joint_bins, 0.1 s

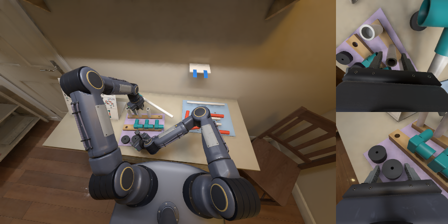R joints -9 101 46 104 -159 54 88, 327 269 28, 37 67 -64, 87 -49 -1, 71. L joints 8 46 -3 88 -26 46 65, 523 287 94, 0 1 -100, 83 -55 -1, 54. Torso joints 576. Base. Camera 46 10 780, 58 6 -81, 11 -99 0

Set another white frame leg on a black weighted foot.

128 128 128 128 128 128 128 72 128 128 128 128 128 128 128 41 128 128 128 128
